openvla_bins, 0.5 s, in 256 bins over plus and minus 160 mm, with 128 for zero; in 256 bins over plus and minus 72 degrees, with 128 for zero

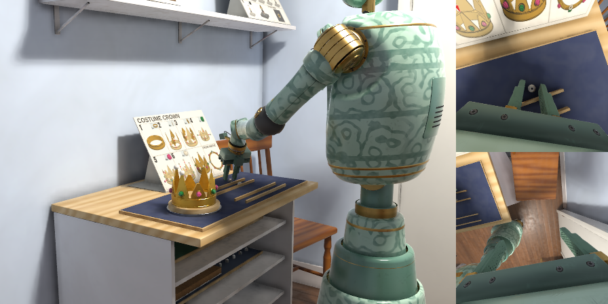R 408 -271 2017, 0 99 17, 54 -14 83, 110. L 8 93 1859, -19 83 52, 89 -8 45, 28. Base. Camera 438, 0 -99 -17

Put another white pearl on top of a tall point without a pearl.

128 128 128 128 128 128 255 127 134 130 128 128 128 66 128 128 128
